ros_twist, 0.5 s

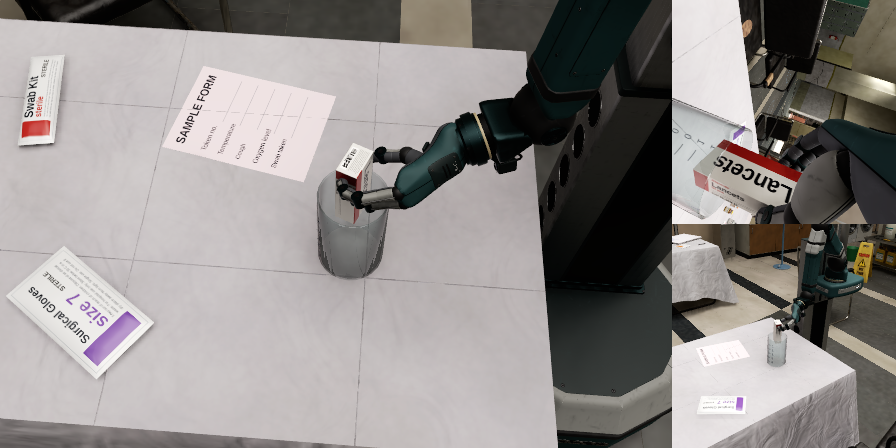R 190 -520 217, -35 -83 -44, 92 -40 4, 42, tips 15 18 124, 20 75 125, 4 76 125. Camera 721 -520 986, -51 -3 -86, -7 100 1

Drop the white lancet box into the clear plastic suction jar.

twist: {linear: {x: 0.001, y: 0.002, z: -0.049}, angular: {x: 0.00, y: 0.00, z: 0.01}}
gripper: {position: 0.027}
thumb: {thumb_x: 0.000, thumb_y: 0.000, thumb_z: 0.000}
index: {index_x: 0.000, index_y: 0.000, index_z: 0.000}
middle: {middle_x: 0.000, middle_y: 0.000, middle_z: 0.000}
